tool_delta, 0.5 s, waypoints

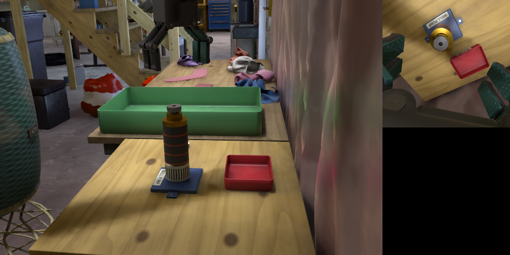R -34 144 829, 0 100 0, 81 0 58, 112. Base. Camera 418, -1 33 95, 100 4 0

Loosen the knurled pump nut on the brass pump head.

R500498513500499510457 B500500500
